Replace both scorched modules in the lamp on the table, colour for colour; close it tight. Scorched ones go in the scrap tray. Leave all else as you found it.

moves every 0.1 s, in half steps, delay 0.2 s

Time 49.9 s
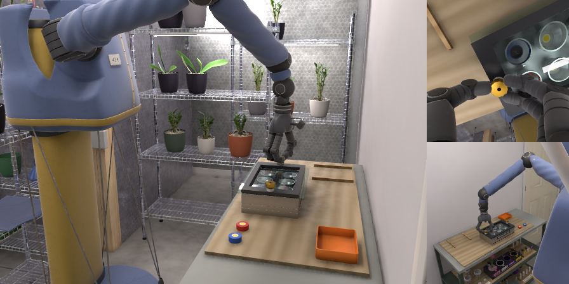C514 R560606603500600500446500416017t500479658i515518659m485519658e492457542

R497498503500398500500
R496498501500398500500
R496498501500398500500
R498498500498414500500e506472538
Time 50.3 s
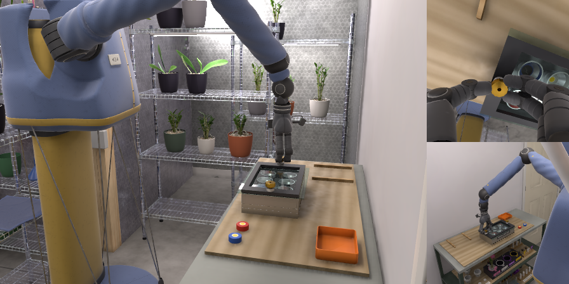C514 R559606603500600500520500402017t500479658i515518659m485519658e493449549

R498498500500456500500
R500496502500488500500
R500498500
hold
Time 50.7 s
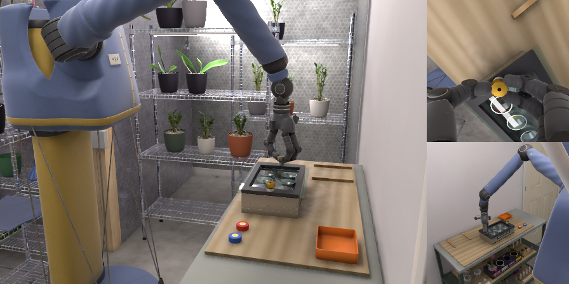C514 R559606603500600500556500417017t500479658i515518659m485519659e493444553

Rt500505498i500497499m500497499
R498496500500504500500t500501500i500499500m500499500e502516489
Rt500499500i500501500m500501500e501518485
R500496502500504500500t500498500i500503500m500503500
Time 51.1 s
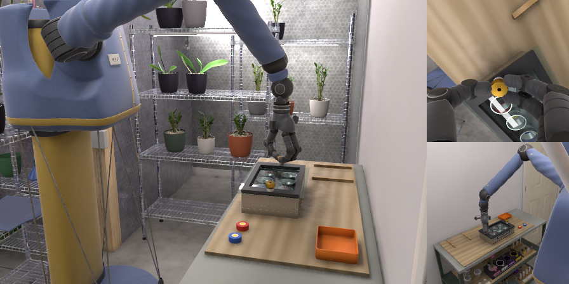C514 R559606603500600500555499417018t500479658i515518659m485519659e493445552

R498498502500512500500t500497500i500504500m500504500
R498498502500530500500t500495500i500507500m500506500
R498498502500554500500t500495500
R498496502500580500500i500504501m500503501
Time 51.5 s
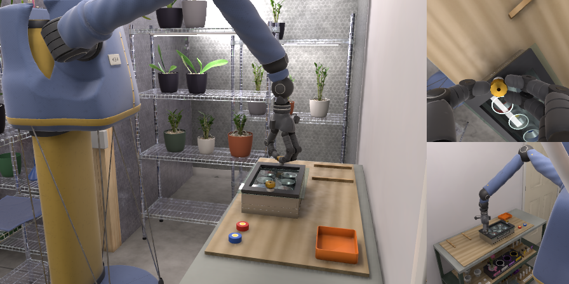C514 R559606603500600500545500411026t500474658i515523659m485523659e493447550

R498498500500596500500t500499500
R498498502500600500500m500501501
R498498502500600500500
R499496504500598498500e501540479
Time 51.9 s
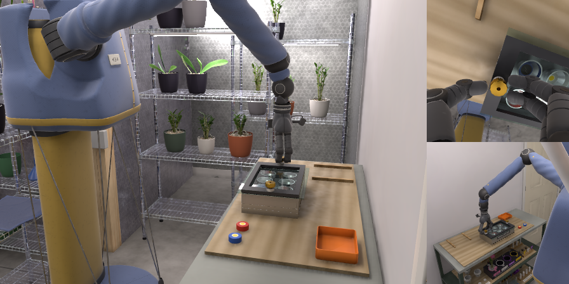C514 R559606603499600500470500405033t500471658i515526660m485527660e492455543

R498498502500598498500
R498498502500600500500
R498498500500600500500e500540482
R498498500500598500500
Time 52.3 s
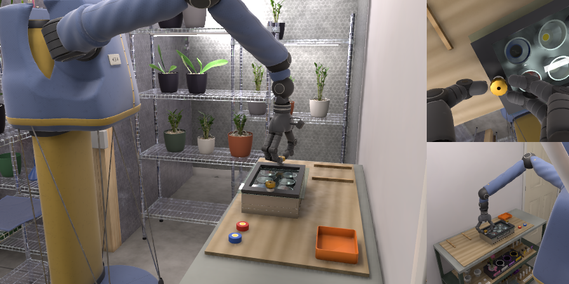C514 R559606603500600500417500444032t500472658i515526660m485527660e491463537

R498498502500598500500
R498498502500600500500
R498498502500598500500e499534488
R498498502498598498500
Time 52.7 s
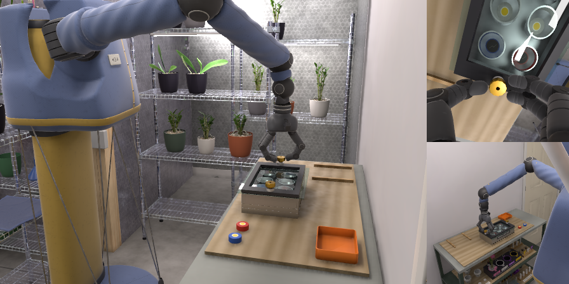C514 R559606602500600501401499516032t500472658i515526660m485527660e490471532

R498496502498600498500
R497496503500598500500
R497498503500596500500e497532488
R498498502500594500500
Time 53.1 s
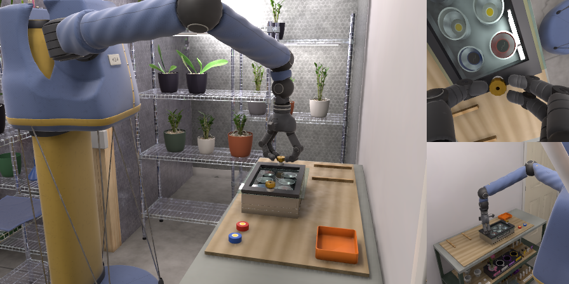C514 R559606602500600500439500580032t500472658i515526660m485527660e490478529

R499498504500594500500
R498498502500594500500e498530492
R497498503500594498500
R498496502500594498500
